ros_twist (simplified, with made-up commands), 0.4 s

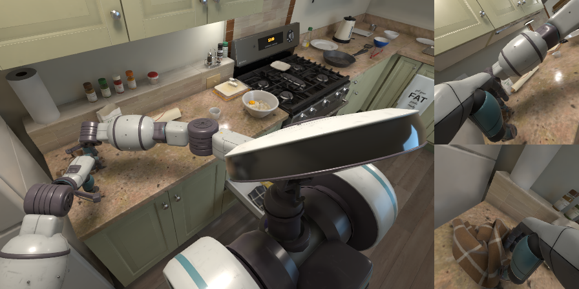R 927 237 952, 0 0 -100, 100 5 0, 45, tips 21 25 153, 29 90 154, 6 90 154. L 654 266 1109, 34 -18 -92, -81 45 -38, 62, tips 21 -17 153, 30 -99 155, 6 -99 155. Base. Camera 6 254 1796, 54 -46 -71, -62 -79 4

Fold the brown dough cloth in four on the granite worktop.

right_twist: {linear: {x: 0.000, y: 0.001, z: -0.025}, angular: {x: 0.00, y: 0.00, z: 0.00}}
right_gripper: {position: 0.045}
right_thumb: {thumb_x: 0.000, thumb_y: 0.000, thumb_z: 0.000}
right_index: {index_x: 0.000, index_y: 0.000, index_z: 0.000}
right_middle: {middle_x: 0.000, middle_y: 0.000, middle_z: 0.000}
left_twist: {linear: {x: 0.000, y: 0.000, z: 0.000}, angular: {x: 0.00, y: 0.00, z: 0.00}}
left_gripper: {position: 0.062}
left_thumb: {thumb_x: 0.000, thumb_y: 0.000, thumb_z: 0.000}
left_index: {index_x: 0.000, index_y: 0.000, index_z: 0.000}
left_middle: {middle_x: 0.000, middle_y: 0.000, middle_z: 0.000}
cmd_vel: {linear: {x: 0.000, y: 0.000}, angular: {z: 0.000}}
